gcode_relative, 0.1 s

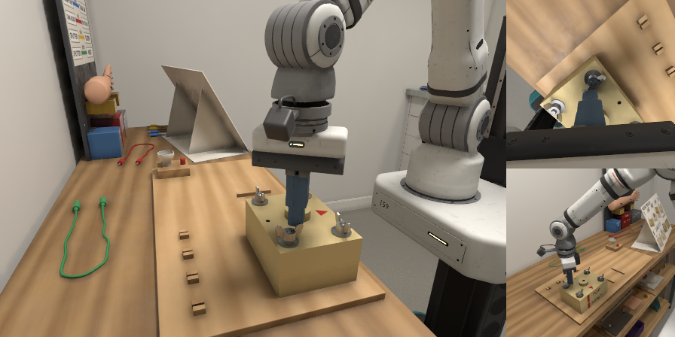R 514 172 115, 0 0 -100, 81 -58 0, 0. Camera 692 520 328, -30 -89 -35, -95 32 0

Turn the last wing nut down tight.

G91 G1 X0.9 Y9.0 Z-0.2 A-0.1 B0.0 C1.9 S0.0
